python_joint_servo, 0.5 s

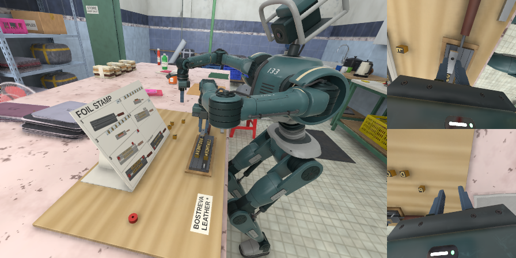R joints 102 62 -105 103 -86 85 40, 452 -321 119, 0 0 -100, 0 -100 0, 32. L joints 87 16 -94 109 -95 86 -11, 354 -9 79, 0 -1 -100, -97 26 0, 18. Torso joints 300. Base. Camera 478 714 480, -9 -87 -48, -100 7 6
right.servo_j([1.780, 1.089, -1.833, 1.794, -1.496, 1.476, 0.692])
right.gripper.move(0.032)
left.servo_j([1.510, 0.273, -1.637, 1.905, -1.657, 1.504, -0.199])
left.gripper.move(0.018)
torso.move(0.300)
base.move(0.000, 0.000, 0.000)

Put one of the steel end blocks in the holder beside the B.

left.servo_j([1.493, 0.269, -1.658, 1.904, -1.689, 1.490, -0.183])
left.gripper.move(0.009)
